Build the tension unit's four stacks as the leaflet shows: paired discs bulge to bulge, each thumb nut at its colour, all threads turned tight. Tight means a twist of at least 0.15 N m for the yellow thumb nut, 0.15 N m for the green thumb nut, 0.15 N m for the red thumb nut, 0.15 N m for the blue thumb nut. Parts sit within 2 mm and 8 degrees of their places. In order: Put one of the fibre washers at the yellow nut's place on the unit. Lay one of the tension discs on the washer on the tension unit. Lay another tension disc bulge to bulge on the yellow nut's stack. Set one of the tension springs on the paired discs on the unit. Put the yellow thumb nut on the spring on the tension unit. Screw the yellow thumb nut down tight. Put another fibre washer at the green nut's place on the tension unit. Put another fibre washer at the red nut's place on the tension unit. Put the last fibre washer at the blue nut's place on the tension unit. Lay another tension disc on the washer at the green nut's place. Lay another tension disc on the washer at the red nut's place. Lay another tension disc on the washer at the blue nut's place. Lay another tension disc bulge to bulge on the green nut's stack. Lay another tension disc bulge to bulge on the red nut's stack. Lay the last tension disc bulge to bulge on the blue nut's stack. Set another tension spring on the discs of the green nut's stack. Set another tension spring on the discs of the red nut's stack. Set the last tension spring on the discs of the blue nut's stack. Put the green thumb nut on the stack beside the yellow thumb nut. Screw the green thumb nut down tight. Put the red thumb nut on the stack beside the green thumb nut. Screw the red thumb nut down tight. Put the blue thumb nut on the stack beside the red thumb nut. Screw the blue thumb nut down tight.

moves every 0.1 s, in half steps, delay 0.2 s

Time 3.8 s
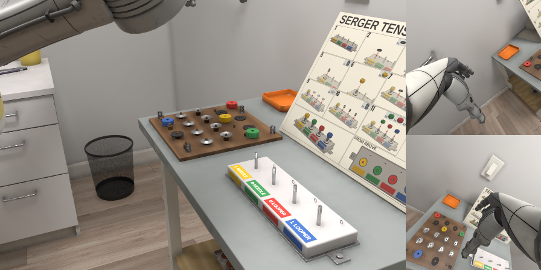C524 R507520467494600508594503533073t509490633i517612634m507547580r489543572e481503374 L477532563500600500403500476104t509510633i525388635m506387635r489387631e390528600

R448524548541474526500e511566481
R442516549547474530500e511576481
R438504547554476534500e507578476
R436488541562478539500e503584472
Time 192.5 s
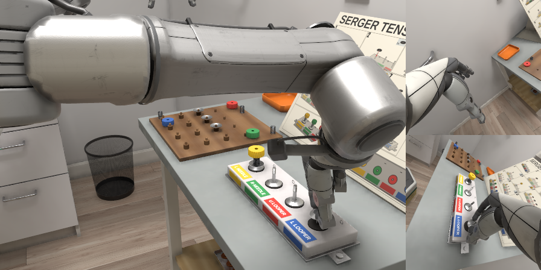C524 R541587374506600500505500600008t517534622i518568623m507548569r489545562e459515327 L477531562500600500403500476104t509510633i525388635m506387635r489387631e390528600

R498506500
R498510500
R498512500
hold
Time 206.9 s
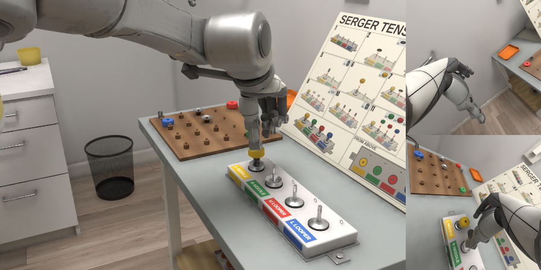C524 R525577418508600498542498591019t516526622i517575623m507547580r489543571e456498331 L477531562500600500403500476104t509510633i525388635m506387635r489387631e391528600

R457510616502496504500e551500570
R455514616502496504500e551504574
R457516616502496504500
R457518614502496504500
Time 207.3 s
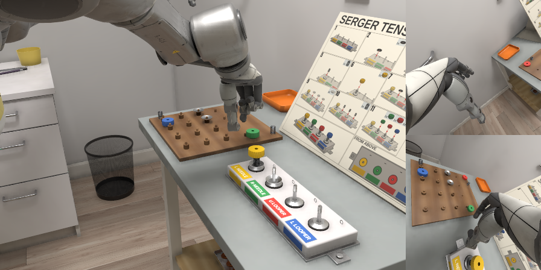C524 R516579442505600498539500592019t516526622i517575623m507547580r489543571e465496344 L477531562500600500403500476104t509510633i525388635m506387635r489387631e391528600

R459518614502496504500
R461516608504496504500
R462514598e536524581
R468514584502496502500
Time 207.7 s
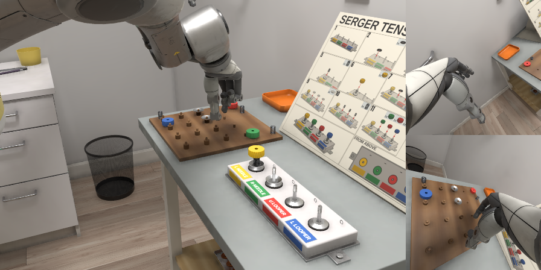C524 R509582463502600498537501593019t516526622i517575623m507547580r489543571e476499361 L477531562500600500403500476104t509510633i525388635m506387635r489387631e391528600

R473514569
R482516549502498502500
R489518525
R494514508
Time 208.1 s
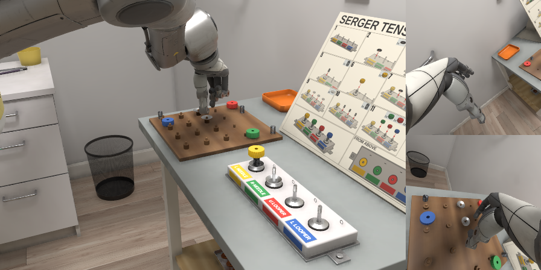C524 R502586483500600499535501594019t516526622i517575623m507547580r489543571e482503376 L477532563500600500403500476104t509510633i525388635m506387635r489387631e390528600

R496508500
hold
hold
hold
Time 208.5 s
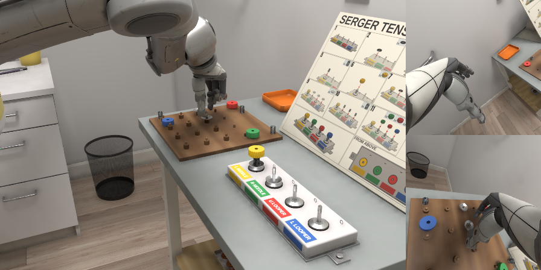C524 R501589485500600500535500594019t516526622i517575623m507547580r489543571e483506379 L477531562500600500403500476104t509510633i525388635m506387635r489387631e390528600

hold
hold
hold
R500500496
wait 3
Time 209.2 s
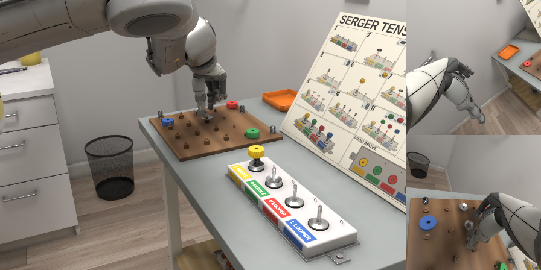C524 R501589485500600500535500594019t516526622i517575623m507547580r489543571e483507379 L477532563500600500403500476104t509510633i525388635m506387635r489387631e390528600

R496506496
R496514496500498500500
R496516496
R498514498
hold
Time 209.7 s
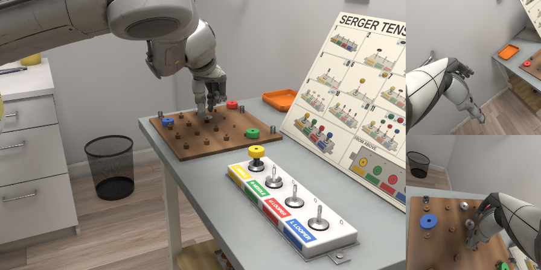C524 R501590485500600500534500594019t516526622i517575623m507547580r489543571e484508378 L477531563500600500403500476104t509510633i525388635m506387635r489387631e390528600

hold
hold
R498498498t500503500i500497500
R496498498t501505500i501496500
Ri501496500
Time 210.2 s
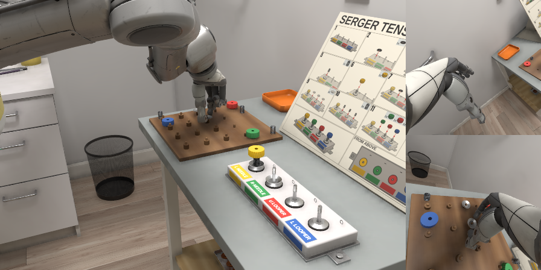C524 R501592485500600500534500594019t516526622i517575623m507547580r489543571e484509378 L477531563500600500403500476104t509510633i525388635m506387635r489387631e390528600

Rt501504500i501496500
Rt501504500i500496500
R498500498t500504500i499501500
Rt500504500
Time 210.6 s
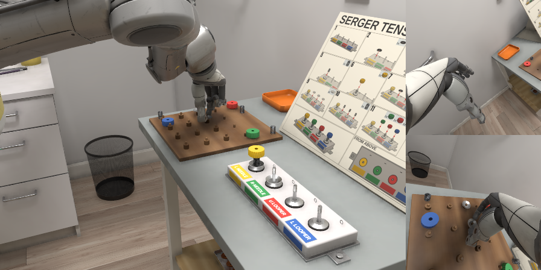C524 R501592485500600500534500594012t516530622i518571623m507547580r489543571e484509378 L477532563500600500403500476104t509510633i525388635m506387635r489387631e390528600

Rt500501500i500498500
Rt500503499i501494499m500500498r500501498
Rm500500496r500500497
R498498498t500504499i501495498r500500497
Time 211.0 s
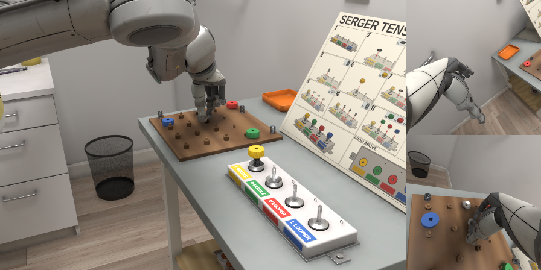C524 R501592485500600500534500594009t517534622i518572623m507547580r489543571e484510378 L477531562500600500403500476104t509510633i525388635m506387635r489387631e390528600

R498492498t500504499m500500497r500500497
R498484496t500503499i500496499m500500497r500500497
R498476496t500502500i500497500m500500497r500500497
R500472490r500501498
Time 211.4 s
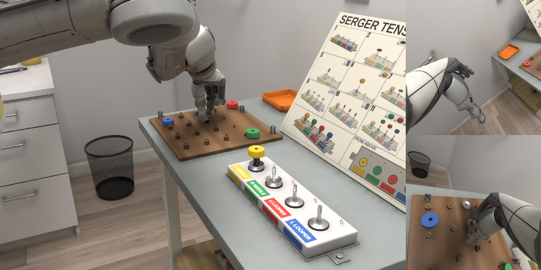C524 R501592485500600500534500594008t517534622i518569623m507547576r489544568e484509378 L477532563500600500403500476104t509510633i525388635m506387635r489387631e390528600

R507470474e487468485
R516468451t500503499i500496499e480462465
R527472425500502500500e475468443
R534478402e471474429
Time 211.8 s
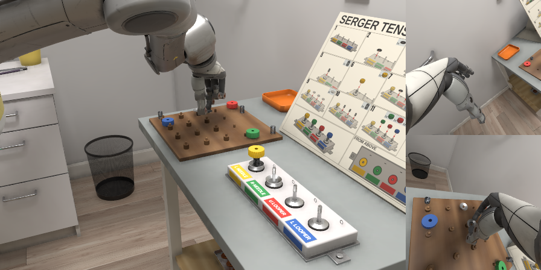C524 R501587483500600500534500594008t517534622i518569624m507547573r489544565e482504376 L477532563500600500403500476104t509510633i525388635m506387635r489387631e390528600

R539482386e464474421
R543480378e458474420
R544478374500502500500e454480420
R544480372t500504499i501495498
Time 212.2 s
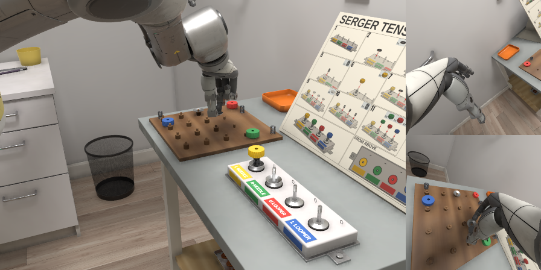C524 R507583468500600500535500594008t517534622i518569624m507547573r489545565e476498362 L477531562500600500403500476104t509510633i525388635m506387635r489387631e390528600

R546484372498502500500t500505499
R546490372i501494498m500501499r500501499
R546492370m500501498r500501498
R544496372498502502500t501506498m500501498e466522445
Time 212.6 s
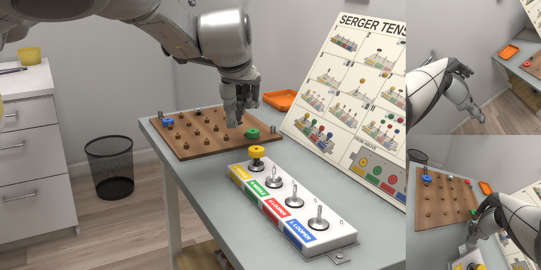C524 R516579442500600501535499594008t517534622i518569624m507547573r489545565e466497344 L477531562500600500403500476104t509510633i525388635m506387635r489387631e390528600

R544498372m500500498r500500498e470520455
R545498376e474520463
R541498388e481522471
R534500402498502500500e487518481
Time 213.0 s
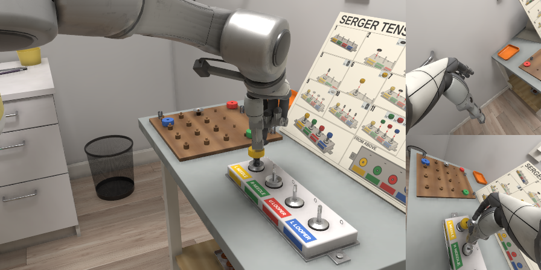C524 R527578413500600501537499593008t517534622i518568624m507548571r489546563e458501332 L477531562500600500403500476104t509510633i525388635m506387635r489387631e390528600

R527504423e493514488
R520506443t501504499i501495498r500500501
R511512469i501496498m500500502r500500502
R503516488
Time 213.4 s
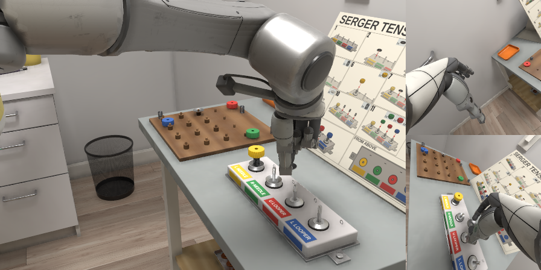C524 R533578394500600501537500593008t517534622i518568624m507548570r489545562e454505326 L477531562500600500403500476104t509510633i525388635m506387635r489387631e391528600

R500512498m500500502r500499502
Rm500500502
hold
hold
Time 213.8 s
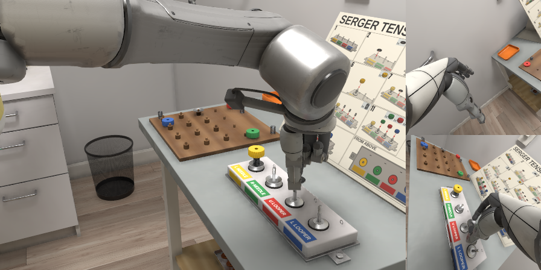C524 R536581388499600500537500593008t517534623i518568624m507548572r489545564e454507326 L477531562500600500403500476104t509510633i525388635m506387635r489387631e390528600

hold
hold
R496498504
hold
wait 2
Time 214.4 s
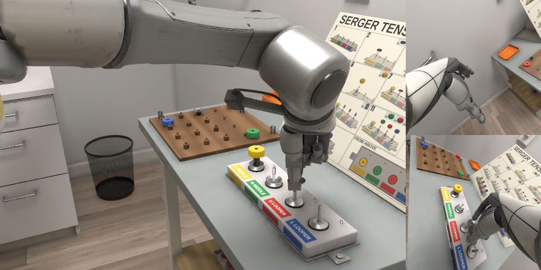C524 R536581388499600500538500593008t517534623i518568624m507548573r489544565e454507326 L477531562500600500403500476104t509510633i525388635m506387635r489387631e390528600

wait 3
R498502500499500488500
R496504500499498480500
R494504500499498484500
R494504500
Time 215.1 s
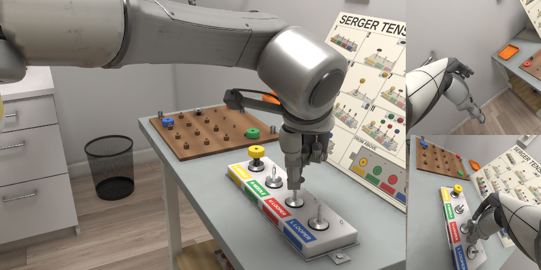C524 R536581389502600500537499593008t517534623i518569624m507548573r489544565e454507325 L477531562500600500403500476104t509510633i525388635m506387635r489387631e390528600

R498508500
R498508500
R498508500
R496510500
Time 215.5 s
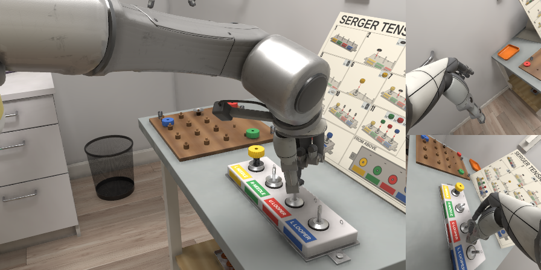C524 R536583389509600500537497593008t517534623i518568624m507548573r489544565e452507324 L477531562500600500403500476104t509510633i525388635m506387635r489387631e391528600

R496510500
R498508500
R500506500
R500506500
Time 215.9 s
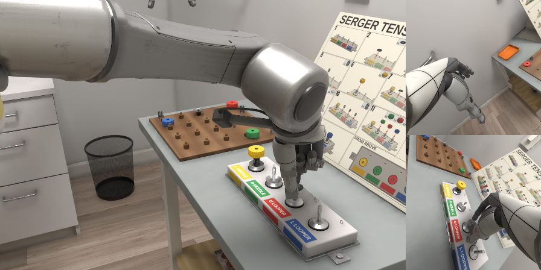C524 R535585389509600500537497593008t517534623i518568624m507548573r489544565e452508323 L477531562500600500403500476104t509510633i525388635m506387635r489387631e391528600

R500506500
R500508500
R500510500
R498512500
